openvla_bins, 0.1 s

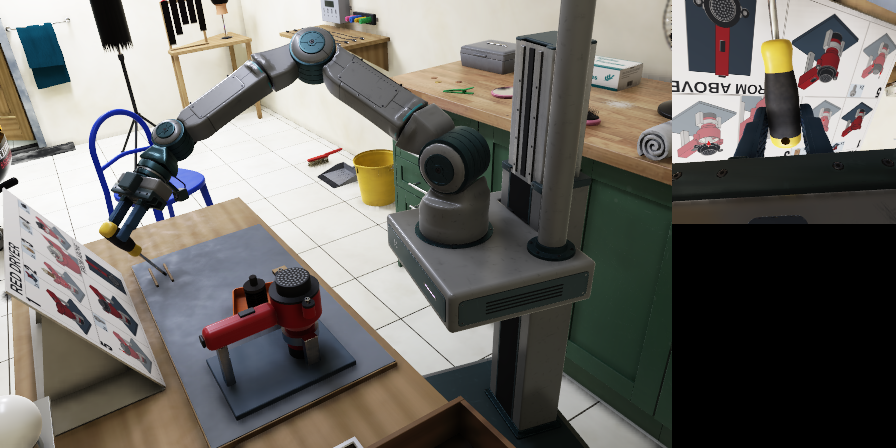R -425 16 1062, -39 85 -36, 85 18 -49, 32. Base. Camera 647, -9 -87 -48

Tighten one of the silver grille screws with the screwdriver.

129 126 130 132 129 125 65 128 128 128
